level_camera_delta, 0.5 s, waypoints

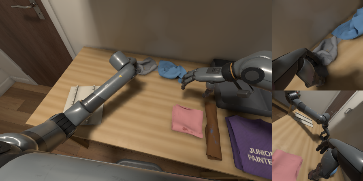R 251 438 310, -3 100 3, -84 -4 54, 72, tips 17 3 124, 28 91 125, 6 92 125, -17 91 121. L -25 561 535, 3 100 9, -27 9 -96, 44, tips 16 -15 124, 26 -76 125, 6 -76 124, -15 -76 121. Base. Head 8 55. Camera 580, 0 82 57, 100 0 0

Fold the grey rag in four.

R500500501500500500500t500500500i500500500m500499500r500500500 L500503504500500500484t500494500i499510500m500509500r500509500
